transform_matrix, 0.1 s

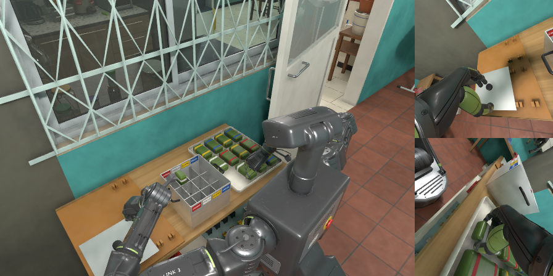R 385 -324 31, 26 -3 -96, 9 100 0, 38, tips 14 11 124, 15 84 125, 6 44 74, -10 40 66, -21 39 59. L 432 282 218, 1 0 -100, -96 -28 -2, 50, tips 15 -14 124, 24 -79 125, 7 -79 125, -10 -40 66, -22 -39 60. Base. Camera -184 574 1089, 55 -56 -62, -72 -70 -1
right matrix: -0.961 0.091 0.263 0.385 0.087 0.996 -0.026 -0.324 -0.264 -0.002 -0.965 0.031; gripper: 0.038; thumb: 0.014 0.011 0.124; index: 0.015 0.084 0.125; middle: 0.006 0.044 0.074; ring: -0.010 0.040 0.066; little: -0.021 0.039 0.059
left matrix: 0.282 -0.959 0.015 0.432 -0.959 -0.282 0.004 0.282 0.000 -0.015 -1.000 0.218; gripper: 0.050; thumb: 0.015 -0.014 0.124; index: 0.024 -0.079 0.125; middle: 0.007 -0.079 0.125; ring: -0.010 -0.040 0.066; little: -0.022 -0.039 0.060
base: 0.000 0.000 0.000

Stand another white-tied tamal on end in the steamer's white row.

right matrix: -0.960 0.091 0.264 0.385 0.087 0.996 -0.026 -0.324 -0.265 -0.002 -0.964 0.026; index: 0.015 0.083 0.125; little: -0.021 0.039 0.060
left matrix: 0.282 -0.959 0.015 0.432 -0.959 -0.282 0.003 0.282 0.002 -0.016 -1.000 0.219; little: -0.021 -0.039 0.059
